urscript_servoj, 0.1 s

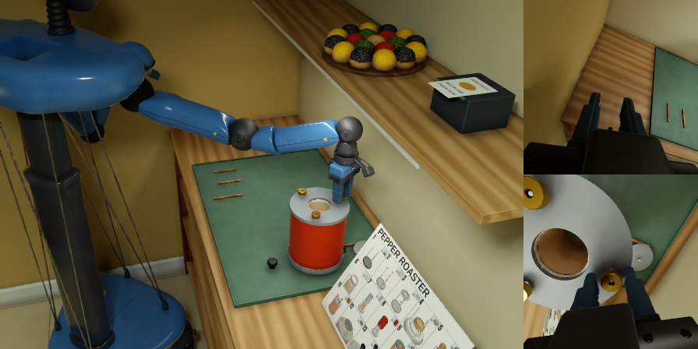R joints 81 72 38 1 -110 -157, 187 -875 236, 1 0 -100, 97 -23 1, 36. L joints -7 22 143 32 -111 0, 502 53 314, 61 -58 -54, -62 -78 13, 28. Torso joints 656. Base. Camera -1067 -1267 1156, 74 39 -55, 47 -88 1
servoj([1.4134, 1.2641, 0.6555, 0.0089, -1.9195, -2.7474]) # right
rq_move(158) # right
servoj([-0.1189, 0.3883, 2.4967, 0.5662, -1.9349, -0.0037]) # left
rq_move(179) # left
set_torso([0.656])
set_base([0.000, 0.000, 0.0000])

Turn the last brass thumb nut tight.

servoj([1.4129, 1.2537, 0.6768, 0.0085, -1.9272, -2.9266]) # right
rq_move(218) # right
set_base([0.000, 0.000, 0.0002])
